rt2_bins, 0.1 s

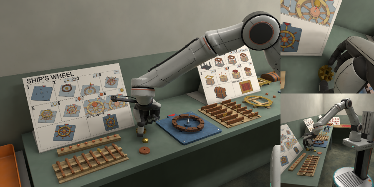R 708 -26 3, 0 1 -100, 31 -95 -1, 31, tips 23 30 158, 22 103 160, 9 62 105, -14 57 94, -31 55 85. Base. Camera 279 881 603, 40 -83 -38, -90 -43 -1

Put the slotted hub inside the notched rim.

0 129 128 129 128 128 130 207 129 131 127 129 125 127 128 128 128 128 128 128 128 128 128 128 128 128
